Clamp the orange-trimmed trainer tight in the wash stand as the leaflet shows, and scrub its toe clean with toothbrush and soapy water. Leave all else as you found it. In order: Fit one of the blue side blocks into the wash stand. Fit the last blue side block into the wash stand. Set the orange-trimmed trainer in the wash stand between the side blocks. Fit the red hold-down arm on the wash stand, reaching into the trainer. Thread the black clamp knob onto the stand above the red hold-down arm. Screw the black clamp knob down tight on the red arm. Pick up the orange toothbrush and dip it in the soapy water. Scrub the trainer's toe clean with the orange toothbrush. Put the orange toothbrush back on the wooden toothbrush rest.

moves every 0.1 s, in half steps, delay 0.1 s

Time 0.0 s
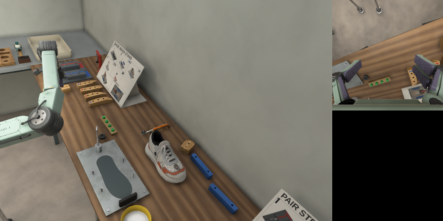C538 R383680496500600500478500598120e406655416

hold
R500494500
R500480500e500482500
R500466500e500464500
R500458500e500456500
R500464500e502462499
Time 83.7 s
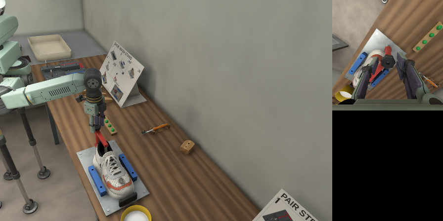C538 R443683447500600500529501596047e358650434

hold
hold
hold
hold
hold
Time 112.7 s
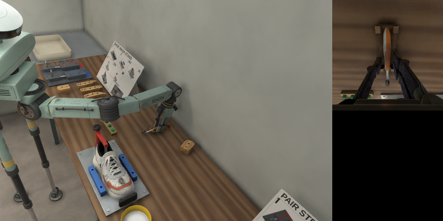C538 R517722497478596484556500417029e457663454

hold
hold
hold
hold
hold
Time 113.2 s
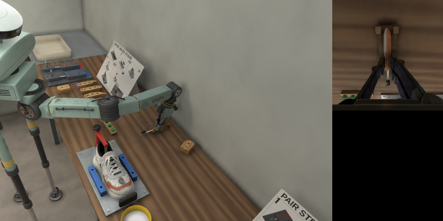C538 R517722497478596484556500417013e457663454

hold
hold
hold
hold
R497476499
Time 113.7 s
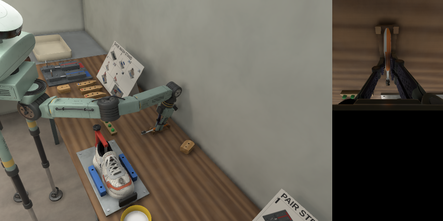C538 R517722497478596484556500417012e457663454

R496450495
R500426487
R503416478
R511402464
R519394449502500499500
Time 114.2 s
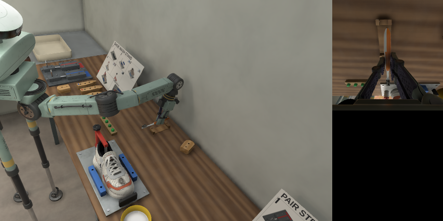C538 R517705494478596485556500417012e455657454

R525400432505502490500
R531418418508504480500
R538442402514506468500
R544466394519508456500
R546484387524512447500
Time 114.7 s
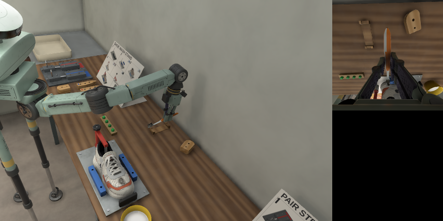C538 R526683472496600493552497415012e450645444

R547490384527512444500
R547494384527512444500
R548492386527512442500
R548492386529512442500
R548492382529512442500
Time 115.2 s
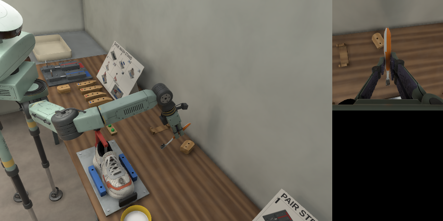C538 R538680441546588513540493408012e430648408

R546492389527512444500
R543494397524512447500
R537494409520510453500
R529494424517508463500
R521498444514506472500
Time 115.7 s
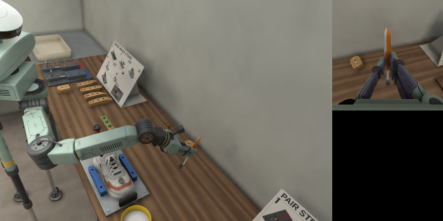C538 R549678413581554522528497404012e413668389

R516500465510504480500
R507500483
R502500495
hold
hold
hold
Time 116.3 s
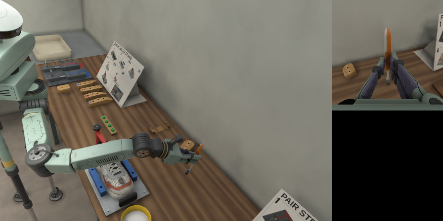C538 R552678407588542523526500403012e411676387

hold
R499500504
hold
hold
hold
B497502496
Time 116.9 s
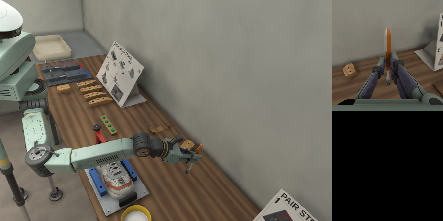C538 R552678407588542523526500403012e411676387

B487507484
B475515466
B463522451
B456527440
R498498501 B454528437
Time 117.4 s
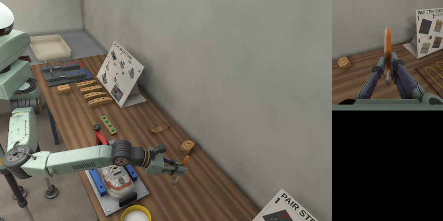C538 R532678388590542513515500401012e394676384

B455528438
B460524447
B469518458
B483510475
hold
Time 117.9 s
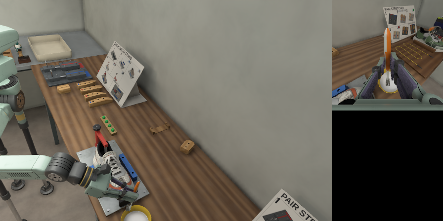C538 R491677359591542495495500400012e353676382

hold
hold
hold
hold
hold
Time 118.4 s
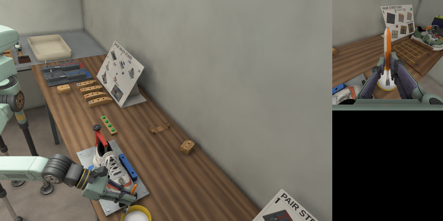C538 R491678358590542495495500400012e351676382

hold
hold
R521514499
R541528496
R550542498
R544546498
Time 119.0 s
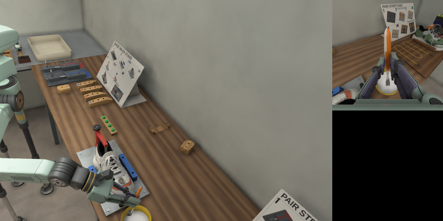C538 R497682357590543496495500400012e355677383

R530548502
R516550505500502500500
R506550506
R500548506
R499534496
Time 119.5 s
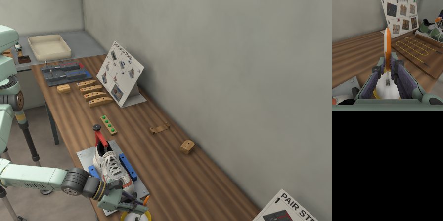C538 R502695359590542495494500400012e361683384

R498520488
R499508484
R499502484
R501500489
R501498496
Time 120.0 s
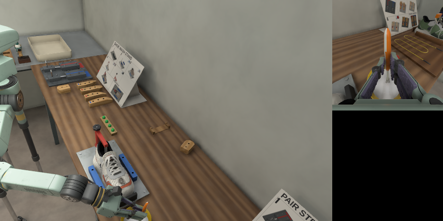C538 R502699356590542495494500400012e361687385

R500498500
hold
hold
hold
hold
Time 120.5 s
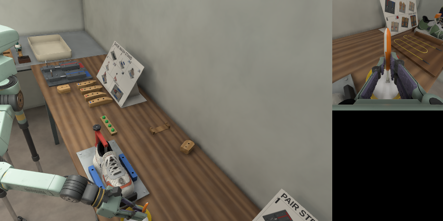C538 R502699355590542495494500400012e361687385

R501498497
hold
hold
hold
R499478503
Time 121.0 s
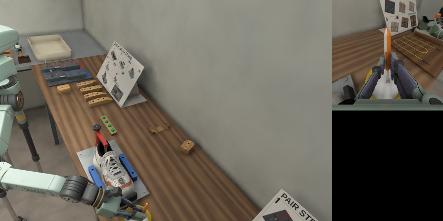C538 R502699355590542495494500400012e362687385

R500454506
R501438508
R499436511
R487438517501500496500
R470446529498500488500
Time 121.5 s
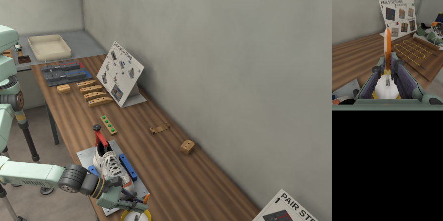C538 R502685357590542495494500400012e362680384

R443460545497502480500
R425476559499502473500
R414484570500502468500
R413486574498500469500e401582500
R415486573498500469500e420614515
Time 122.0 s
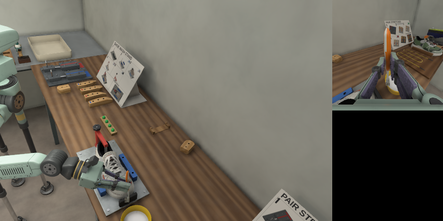C538 R484677371597521491491499400012e339682381

R413484574497500467500e432634530
R415480572497502467500e443634543
R417486566499502466500e454634556
R431498558503504461500e472648577
R450514547510504456500
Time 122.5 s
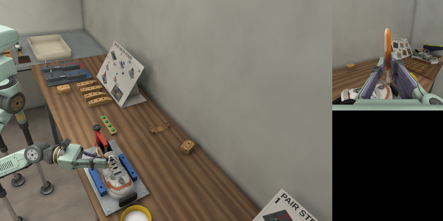C538 R461673390599491489489500401012e321716390

R473528532516504454500
R500544513519504456500
R513550502518504460500
R515546499515504470500e544578610
R508536499509504484500e526542569
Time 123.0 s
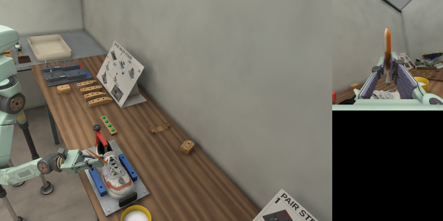C538 R458682396588457481489519402012e327754421

R504532499e506520536
R501522497e496506512
hold
R500502500500500500500
hold
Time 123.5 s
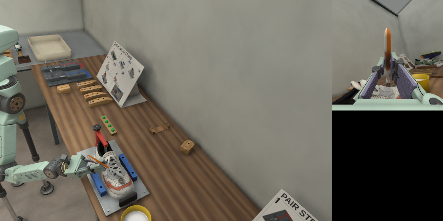C538 R459688395586453479488522403012e330760431

hold
R503508497
R509522489
R517526475
R527526461
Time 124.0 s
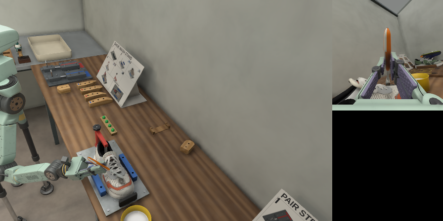C538 R459690394585452479489523403012e330760431

R529516461
R520498472
R496480508
R471472552e500530557
R468486553e496532563
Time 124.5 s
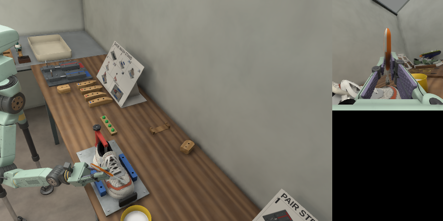C538 R462690390586453479488522403012e332757425

R491510518500498500500
R514524480
R527524461
R528512463
R520496472
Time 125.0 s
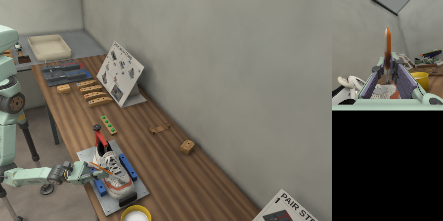C538 R463692390586453480489523403013e331758427

R493480504
R461472545
R461486547
R486510515500500500500
R514524480
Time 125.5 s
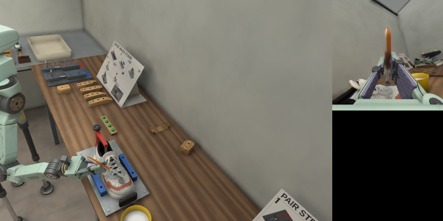C538 R459689395586454479488523403012e331761433

R527522461
R526510464
R518496473
R494482506
R463472546
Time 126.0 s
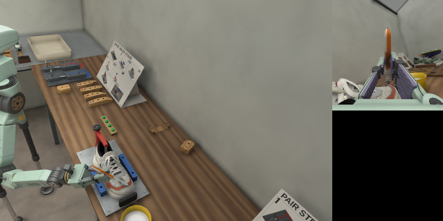C538 R464691387586454480489522403012e332756424

R459484548
R487510513500500500500
R514526480
R526522464
R526510464
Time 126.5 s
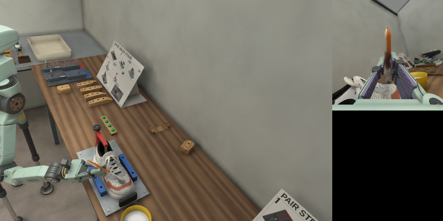C538 R460691391586453479489523403012e329759430

R520496472
R498482505
R469472553501500502500
R468486553
R491510516
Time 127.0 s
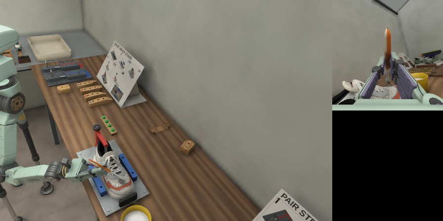C538 R460688394587455479489523403012e332759430

R514524480
R526522464
R526510464
R520496472
R496480508501502502500
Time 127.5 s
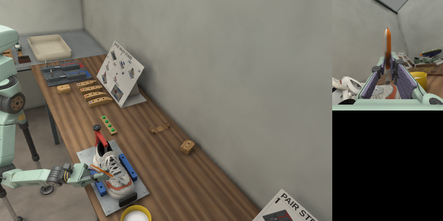C538 R464692388587454480489522403012e331756425

R469474553e506536566
R467486552e494530561
R489510517e488506515
R515524482500498500500e490486470
R528522463e498476450
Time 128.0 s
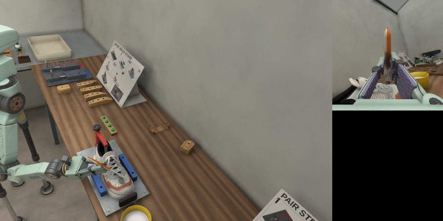C538 R460690394587455479488523403012e332761434

R526510464e509478459
R518494473e515486476
R493480504e509508514
R461474547e497532558
R461488547e488530559
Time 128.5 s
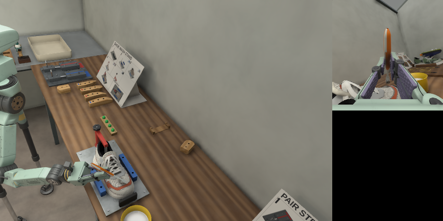C538 R463690390587455479489523403012e333757426

R487510513500500500500e486506515
R514524480
R526522464
R526510464
R520496472
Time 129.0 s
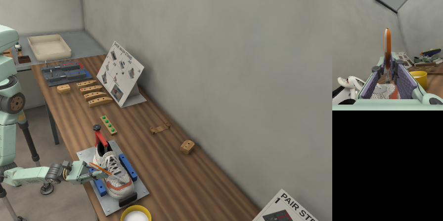C538 R462692390587455479489523403012e331758428

R495480504
R461474547501500502500
R459486548
R486510515
R515524482
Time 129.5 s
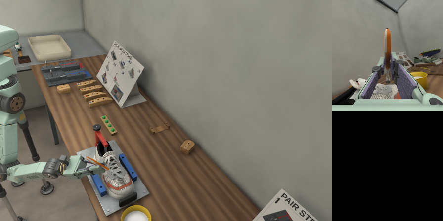C538 R458688394587456479488523403012e332761434

R527522461
R526510464
R520496472
R511488483
hold
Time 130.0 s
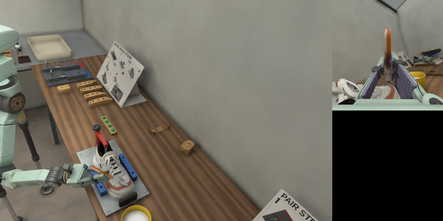C538 R464691387587456480489523403012e331756424

hold
hold
R496498506
R478492533
R460486556
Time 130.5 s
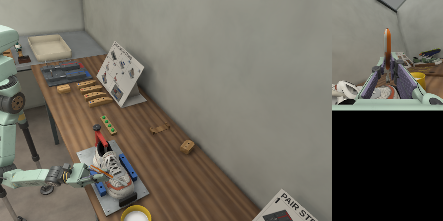C538 R463690387587456479488523403012e332756424

R474498534
R501516497
R522524471
R529520461
R524508464499500504500
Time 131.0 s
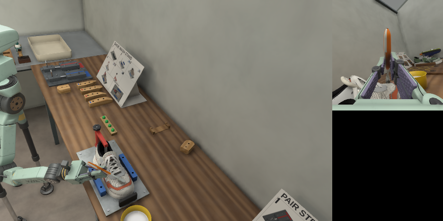C538 R460692391587455479489523403012e330759429

R512494481
R486480526
R466476560e503540571
R476492540e495524548
R500514500
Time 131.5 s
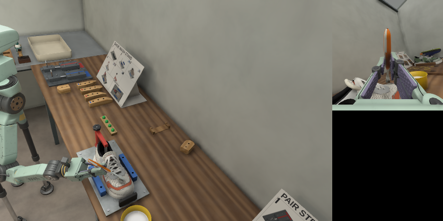C538 R459689394588457479488523403012e332760432

R520522472
R527518461
R524506466
R511492482
R480480522
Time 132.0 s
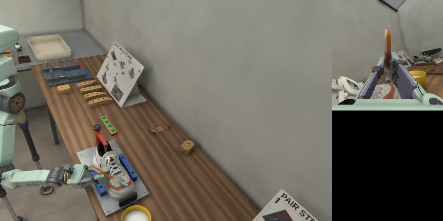C538 R464692387588457480489522403012e331756424

R457476555501500502500
R470492536
R498514501
R520524472
R527520461
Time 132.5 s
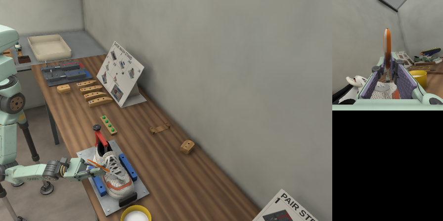C538 R460691392588457480489523403012e330760432

R524508464
R512492481
R482480523
R457476555
R468492536
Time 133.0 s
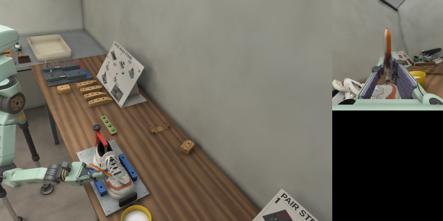C538 R461690390588458480489522403012e331757426

R497514499
R519522470
R527518461
R524506466
R511492483
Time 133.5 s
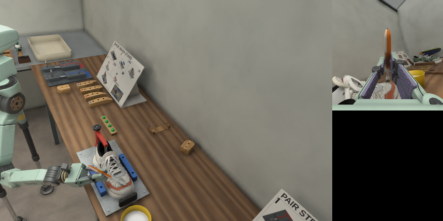C538 R461693388588457480489523403012e329756425

R486480526501500502500e510524537
R464476561e504542575
R475494538
R500514500
R520522472
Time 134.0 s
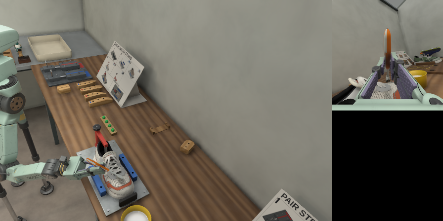C538 R459690393589458480488523403012e331761434

R527518461
R524506466
R513492483
R486480526501500502500
R466476560
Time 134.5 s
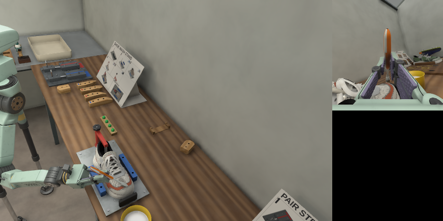C538 R463691387589458480489522403012e331756423

R474492541
R501514502
R520524472500500500500
R527518461
R524506464
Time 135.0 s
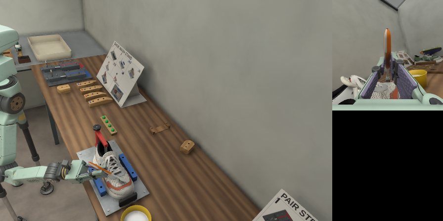C538 R462692390589458480489523403013e331759430

R513492483
R482480521
R455476554e494534568
R468492536e487522542
R498514501e485496493
